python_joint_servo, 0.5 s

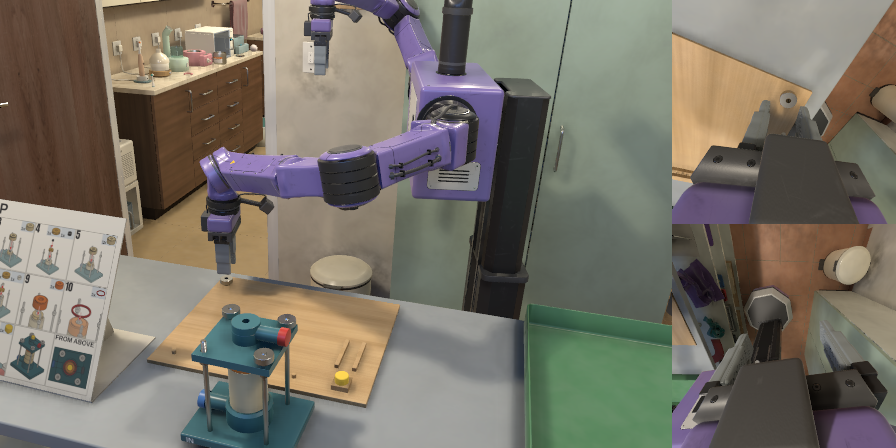R joints 158 56 60 116 88 127 -171, 359 -224 399, 0 0 -100, 0 -100 0, 94. L joints 88 55 79 98 -65 -93 71, 518 265 65, 1 0 -100, 0 -100 0, 38. Torso joints 791. Base. Camera 234 1396 676, 4 -91 -41, -100 -6 3
right.servo_j([2.755, 0.985, 1.041, 2.020, 1.530, 2.224, -2.991])
right.gripper.move(0.094)
left.servo_j([1.544, 0.962, 1.374, 1.711, -1.142, -1.615, 1.239])
left.gripper.move(0.038)
torso.move(0.791)
base.move(0.000, 0.000, 0.000)

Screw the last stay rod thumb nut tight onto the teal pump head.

right.servo_j([2.756, 0.986, 1.040, 2.020, 1.529, 2.225, -2.992])
left.servo_j([1.483, 0.908, 1.336, 1.650, -1.219, -1.510, 1.202])
